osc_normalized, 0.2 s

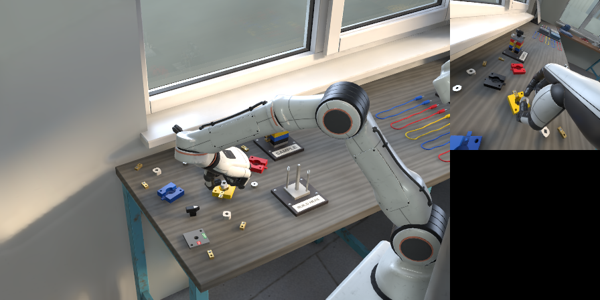R 642 36 43, 23 -11 -97, -31 -95 4, 7, tips 25 46 155, 25 84 157, 9 64 89, -14 61 79, -31 59 72. Base. Camera -245 1021 1128, 54 -60 -59, -74 -67 0

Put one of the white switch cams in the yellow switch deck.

[0.043, -0.033, -0.046, -0.001, -0.007, -0.030, 1.00, 0.000, 0.000, 0.000, 0.000, 0.000, 0.000, 0.000, 0.000, 0.000, 0.000, 0.000, 0.000, 0.000, 0.000, 0.000, 0.000, 0.000, 0.000]
